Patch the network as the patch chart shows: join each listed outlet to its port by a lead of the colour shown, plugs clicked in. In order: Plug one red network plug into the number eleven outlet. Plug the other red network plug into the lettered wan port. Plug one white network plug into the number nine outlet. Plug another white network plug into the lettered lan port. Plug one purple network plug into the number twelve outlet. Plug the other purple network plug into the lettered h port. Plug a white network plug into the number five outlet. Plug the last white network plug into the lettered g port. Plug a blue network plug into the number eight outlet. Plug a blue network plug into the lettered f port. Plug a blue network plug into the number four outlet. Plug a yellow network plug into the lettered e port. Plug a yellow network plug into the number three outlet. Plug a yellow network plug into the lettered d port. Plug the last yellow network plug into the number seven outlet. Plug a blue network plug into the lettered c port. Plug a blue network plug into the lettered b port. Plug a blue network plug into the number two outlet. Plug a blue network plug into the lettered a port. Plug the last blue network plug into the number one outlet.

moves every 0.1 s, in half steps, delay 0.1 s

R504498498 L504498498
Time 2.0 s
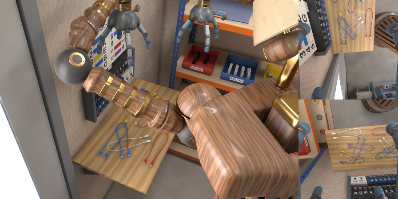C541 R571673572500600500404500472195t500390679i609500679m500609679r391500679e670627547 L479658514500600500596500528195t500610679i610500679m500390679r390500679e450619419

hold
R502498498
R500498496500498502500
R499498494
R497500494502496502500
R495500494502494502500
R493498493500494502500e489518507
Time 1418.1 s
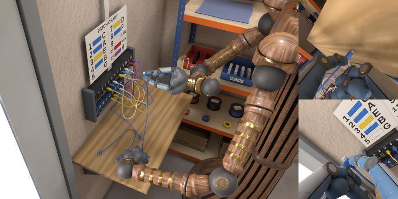C541 R507683498402501522501600499000t500521646i514501681m500476605r486501681e585730575 L502800480521560577486580442000t500479646i515500679m500524605r486500679e584730397

hold
Lt500495494
Lt500495495
Lt500495495
L502498504t500495496
L503502508498500500500t500495495
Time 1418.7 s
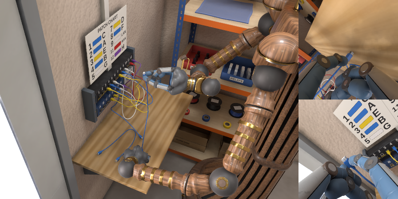C541 R507683498402501522501600499000t500521647i514501681m500476604r486501681e585730575 L502801481520560577486580441000t500479648i515500679m500525604r486500679e585731397

L505504512t500494492
L507506515498502500500t500495492
L508510519496502500500t500495492
L506510522
L506508522496502500500
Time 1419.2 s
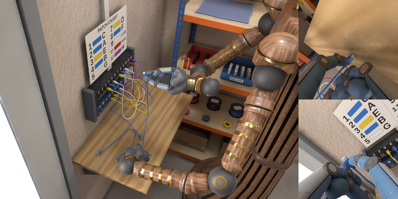C541 R507683498402501522501600499000t500521646i514501681m500476605r486501681e585730575 L503803485521562575485578440000t500479646i515500679m500524604r486500679e584731399

L506508520t500495494
L505508514498500500500t500495495
L505504510498500500500t500495495
L505500506t500495496
Lt500495495
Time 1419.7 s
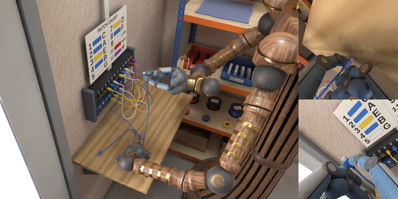C541 R507683498402501522501600499000t500521647i514501681m500476604r486501681e585730575 L504806489522564574485577438000t500479648i515500679m500525604r486500679e582731400

Lt500495492
hold
Lt500495492
L502498502
L502498504500504500500
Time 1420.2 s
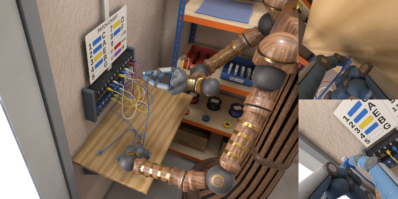C541 R507683498402501522501600499000t500521646i514501681m500476605r486501681e585730575 L504806489522564574485577438000t500479646i515500679m500524604r486500679e582732400

L503498506502508500500t500495495
L503500508502514500500
R502498502 L503500512502520500500t500495495
L503498512504518500500t500495496
L503498508502512500500t500495495
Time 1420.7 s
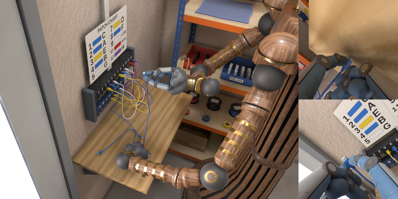C541 R507683498402501522501600499000t500521647i514501681m500476604r486501681e585730575 L504806491531562572477578442000t500479648i515500679m500525604r486500679e576730403

L504498504502506500500t500495492
hold
Lt500495492
hold
hold
L504498502496496502500t500495495
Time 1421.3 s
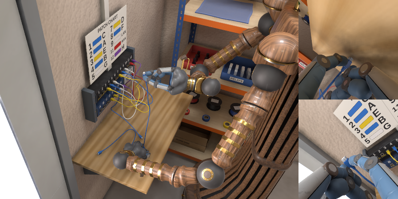C541 R507683498402501522501600499000t500521646i514501681m500476605r486501681e585730575 L505806491534561571475579444000t500479646i515500679m500525604r486500679e573729404

L506496503492490503500
L508494503490484505500t500495495e535508485
L510494505487478507500t500495496e546512480
L510494505489478507500t500495495e540506480
L508494503492484505500t500495492e527502486
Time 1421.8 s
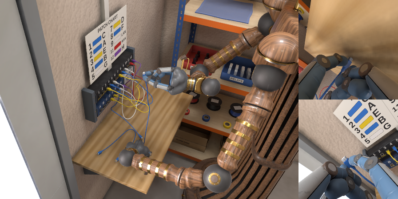C541 R507683498402501522501600499000t500521647i514501681m500476604r486501681e585730575 L505806492526566570479575437000t500479648i515500679m500525604r486500679e581731400

L504496502494492503500e512502495
L502498502t500495492
hold
hold
Lt500495495
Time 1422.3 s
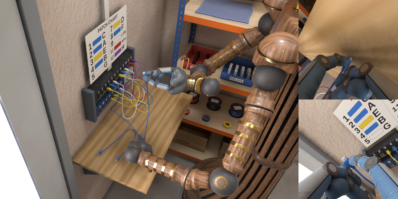C541 R507683498402501522501600499000t500521646i514501681m500476605r486501681e585730575 L506806492517571568483570431000t500479646i515500679m500525604r486500679e585731398

Li505500500r495500500
Lt500495495
Lt500495495
hold
Lt500495492
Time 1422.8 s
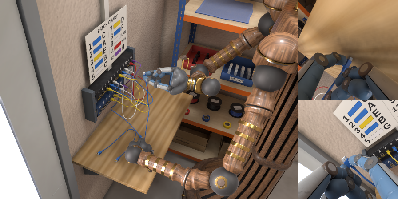C541 R507683498402501522501600499000t500521647i514501681m500475604r486501681e585730575 L506806492517571568483570431000t500479648i519500679m500524605r481500679e585731398

hold
Lt500495492
hold
Lt500495494
Lt500495495
Lt500495495
Lt500495495
Lt500495496
Lt500495495
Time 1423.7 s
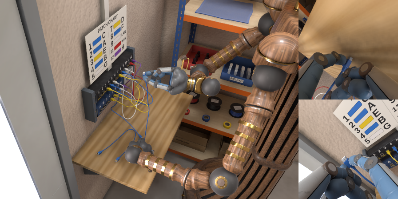C541 R507683498402501522501600499000t500521647i514501681m500476604r486501681e585730575 L506806492517571568483570431000t500479647i520500679m500525604r481500679e585731398

L502498504504502500500t500495492
L503500506510504497500
L503502508514508497500t500495492
L503502512518512494500
L503504512518512494500
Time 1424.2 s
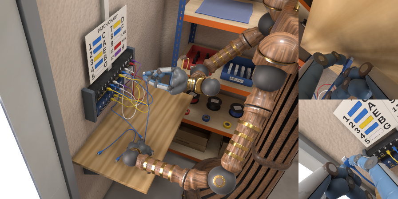C541 R507683498402501522501600499000t500521646i514501681m500476605r486501681e585730575 L506806494521565573482576438000t500479646i520500679m500524604r481500679e584733400

L503502508514508497500t500495495
hold
L504498502502502500500t500495495
Lt500495496
Lt500495495
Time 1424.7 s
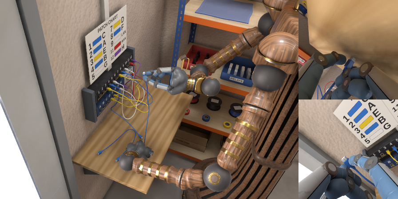C541 R507683498402501522501600499000t500521647i514501681m500476604r486501681e585730575 L507806495527558577481582446000t500479648i520500679m500525605r481500679e581734404

L502498502t500495492
hold
Lt500495492
hold
Li492500499r508500499
Lt500495494
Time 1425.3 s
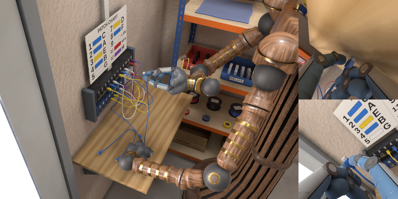C541 R507683498402501522501600499000t500521646i514501681m500476605r486501681e585730575 L507806495527558577481582446000t500479646i520500679m500524604r481500679e580734405

Lt500495495i492500499r508500499
Lt500495495i493499499r507500499
Lt500495496i492499499r508501499
Lt500495495
Lt500494492i492500498r508502498
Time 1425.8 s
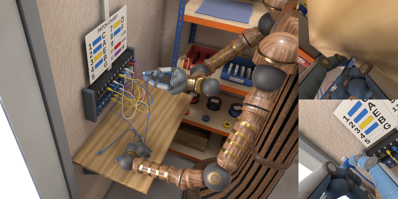C541 R507683498402501522501600499000t500521647i514501681m500475604r486501681e585730575 L507806495527558577481582446000t500479648i514500681m500524605r487499680e580734405

Lt500495492i488501495r511503496
Lt500495492i484501492r514503493
Li485502492r512504493
hold
hold
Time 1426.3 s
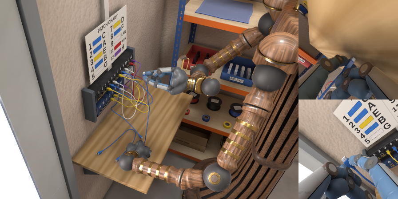C541 R507683498402501522501600499000t500521646i514501681m500476605r486501681e585730575 L507806495527558577481582446000t500479646i514500682m500524604r488499682e580734405

hold
L502502502
L502502500
L502500500
L500496498
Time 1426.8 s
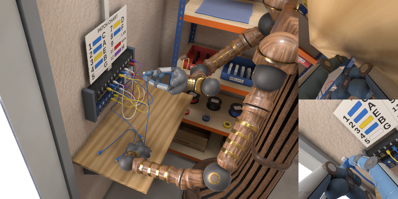C541 R507683498402501522501600499000t500521647i514501681m500476604r486501681e585730575 L507806495527557577481582446000t500479646i513500682m500525604r487500681e580734405

L500480498
L502460498
L502444496
L502436496
L502442498
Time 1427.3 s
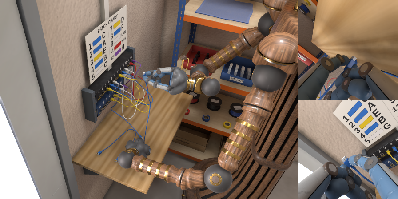C541 R507683498402501522501600499000t500521646i514501681m500476605r486501681e585730575 L506798494527558577481582445000t500479646i513502682m500525604r487502681e581731401

L500454498
L502474500
L502490500
hold
hold
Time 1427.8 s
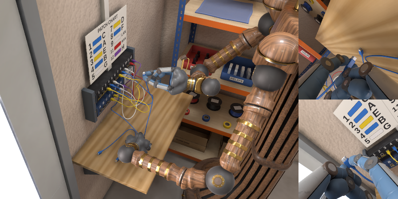C541 R507683498402501522501600499000t500521647i514501681m500476604r486501681e585730575 L506789493527558577481581445000t500479646i513502682m500525604r487502681e581728397

R507502505
R511506509
R515512511
R517516515
R522522518500502500500
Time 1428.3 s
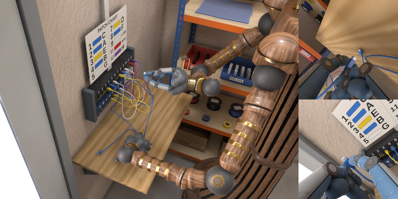C541 R508684499402501522501600499000t500521646i514501681m500476605r486501681e586732576 L506789493527558577481582446000t500479646i513502682m500525604r487502681e581728398

R524526522500504498500
R526532524
R528532526e543536510
R528530524500502498500e556544503
R526528524500504498500e548536502
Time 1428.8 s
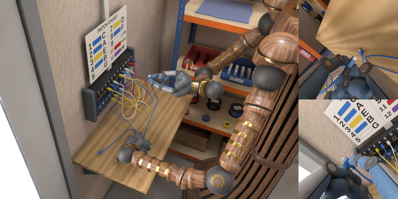C541 R513692504403502523502600499000t500521647i514501681m500475604r486501681e595739580 L506789493527558577481582446000t500479646i513502682m500525604r487502681e581728398

R522524520
R518520517
R513514513500502500500
R511510507
R508504503
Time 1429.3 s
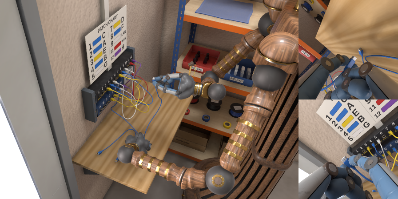C541 R519699510403503525503600499000t500521646i514501681m500476605r486501681e605747582 L506789493527558577481582446000t500479646i513502682m500525604r487502681e581728398

hold
hold
hold
R502498504 L500488502500500504500
L498478502503500508500e510506499
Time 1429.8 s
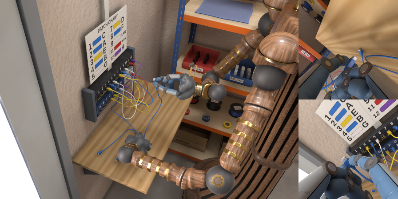C541 R520700510403503525503600499000t500521647i514501681m500475604r486501681e606747583 L506789493527558577480582446000t500479646i513502682m500525605r487503681e581728398

L496464498507498513500
L492452499512498517500
L488442499514498523500
L486438501514498527500
L482440502515498529500
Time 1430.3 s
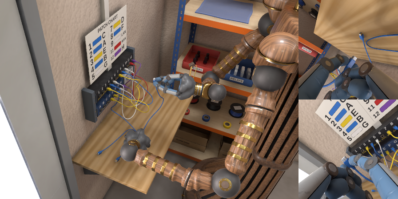C541 R520700510403503525503600499000t500521646i514501681m500476605r486501681e605747583 L502777493517554582467582453000t500479646i513502682m500525604r487503681e586730395

L478450504515500531500
L476464506513502531500
L473472508511504533500
L471478511509504533500
L471482511509504533500e502522526
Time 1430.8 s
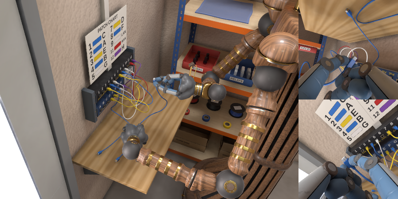C541 R520700510403503525503600499000t500521647i514501681m500475604r486501681e605747583 L496766494504548588445574462000t500479646i513502682m500525605r487503681e591732396

L471484511509504535500e502524528
L471484511509502535500e502520524
L473484510509500535500
L475486510509498535500
L477490512511496533500
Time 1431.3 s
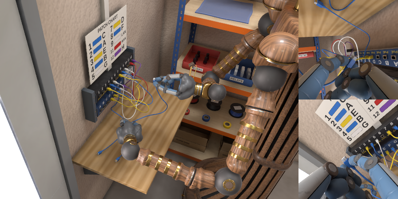C541 R520700510403503525503600499000t500521646i514501681m500476605r486501681e605747583 L485761497491539592420552470000t500479646i513502682m500525604r487503681e592738402

L479492512511494533500
L483494514511494533500
L485494513511492533500
L483494514511490533500
L483496514511490533500
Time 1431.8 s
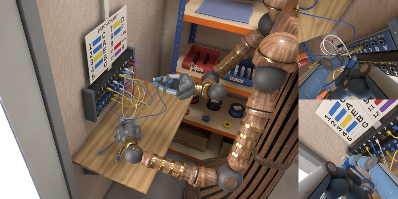C541 R520700510403503525503600499000t500521647i514501681m500475604r486501681e605747583 L479759500476524594409528470000t500479646i513502682m500525605r487503681e597746412

L481496516511492531500
L480498520510492527500
L476498524510492523500
L472498529508494519500
L467498533505496514500
